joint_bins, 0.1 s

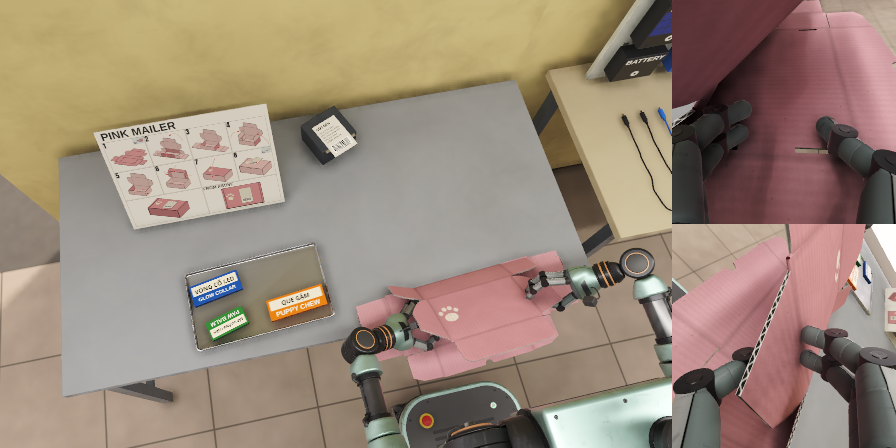R joints -9 14 107 71 -92 -43, 359 -106 909, -3 83 -55, 62 45 64, 20, tips 0 -16 143, 12 22 146, -12 21 146. L joints -12 16 87 82 -75 -18, 374 134 820, 17 -88 -45, -98 -12 -14, 57, tips 0 37 145, 12 -35 147, -12 -39 147. Torso joints 788. Base. Camera 145 444 2185, 37 -9 -93, -21 -98 1

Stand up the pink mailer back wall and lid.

129 128 128 129 128 130 59 128 128 128 128 128 128 128 128 128 128 128 128 128 128 128 132 128 130 128 128 128 128 128 128 128 128 128 128 128
